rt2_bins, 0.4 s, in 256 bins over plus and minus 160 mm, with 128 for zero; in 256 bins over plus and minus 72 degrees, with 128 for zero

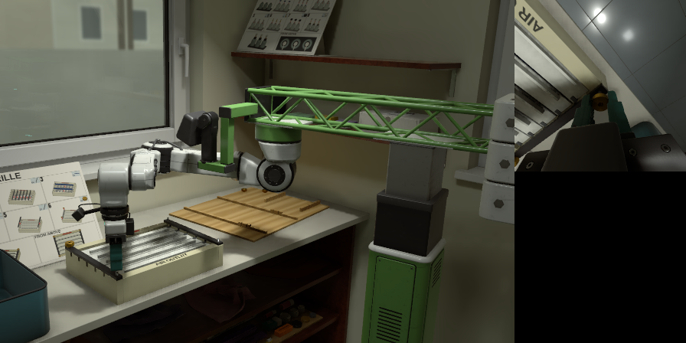R 506 494 113, 0 1 -100, -75 66 1, 23. Base. Camera -445 1355 678, 51 -82 -25, -84 -54 3

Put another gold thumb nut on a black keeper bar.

0 128 127 124 126 127 128 255 128 128 128
